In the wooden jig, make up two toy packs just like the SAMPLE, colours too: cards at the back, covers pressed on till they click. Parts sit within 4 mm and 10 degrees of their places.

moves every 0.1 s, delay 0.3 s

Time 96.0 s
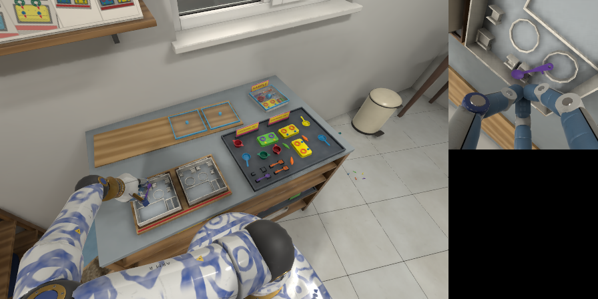C552 R419679341510586550417535457002t500491647i508504647m492504647e443587244

R505501499502470484500
R505502498502470484500
R504504498502472485500
R502503499501483490500
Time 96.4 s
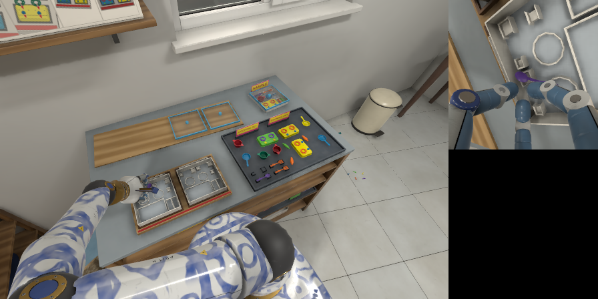C552 R422679340506584554455550426013t500485646i512507646m487507647e445580246

hold
hold
hold
R500503501
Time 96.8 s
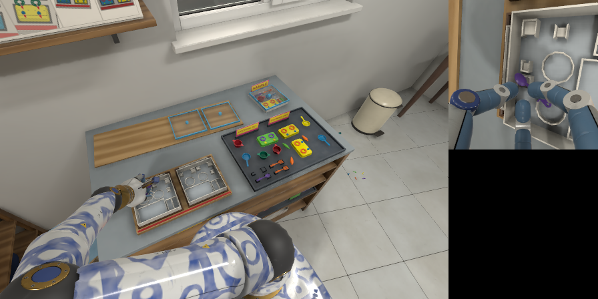C552 R423680339502582558496558418013t500485646i513507647m487507647e447576248

R500507502500501501500
R500508502
R500508500
R500507500
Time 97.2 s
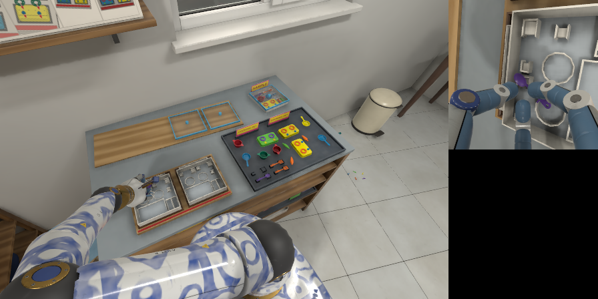C552 R423681340502582558496558418013t500485646i513507647m487507647e446576248

R500506500
R500504500
R500503500
hold
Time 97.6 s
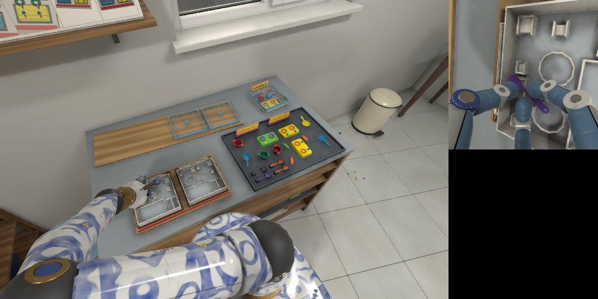C552 R423685340502582558495558418013t500485646i513507647m487507647e445578249

hold
hold
R500500499t500504500i496498500m504498500
hold
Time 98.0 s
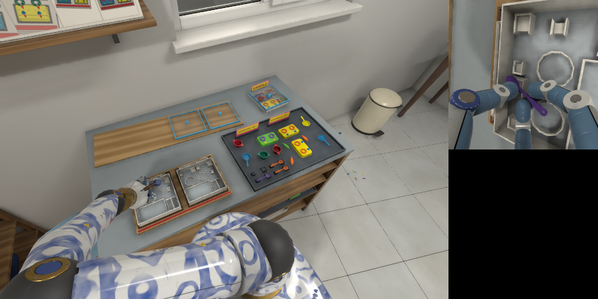C552 R423686340502582558495558418013t500485646i513507647m487507647e444579249

R501501499t500504500m504498500
R501501499t500501499i497498498m503498498
Rm503499497
Rm503499498
hold
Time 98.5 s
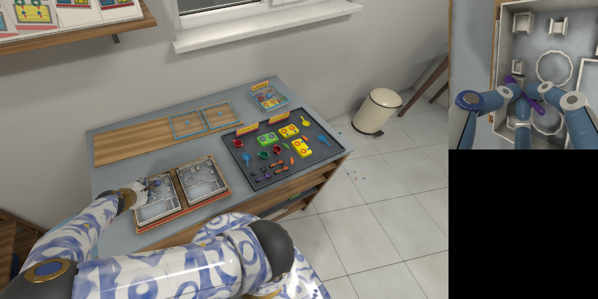C552 R423686340502582558495558418008t500488646i510506647m489506647e444579249

hold
R500498500
R500497500
R500495500
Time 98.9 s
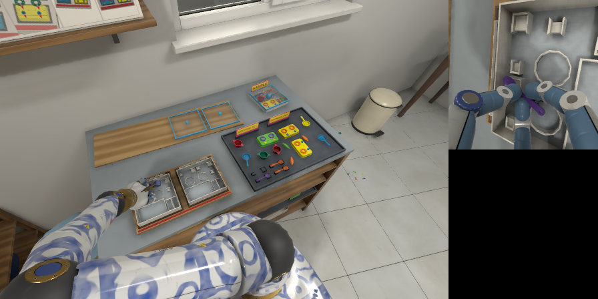C552 R423686339502582558495558418006t500489645i510504646m490505646e444579249

R500492500
R501486500
R500480502
R495479514e502494505
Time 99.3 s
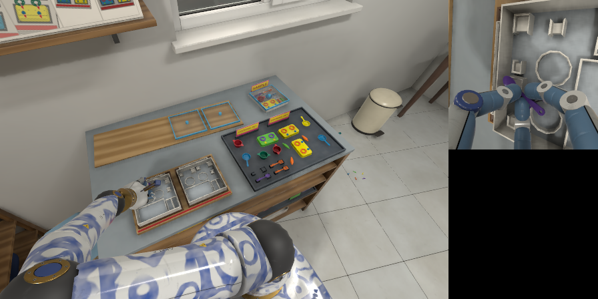C552 R423685339502582558495558418006t500489645i510504646m490505646e445579249

R489483529
R484491544
R482497552
R481504553
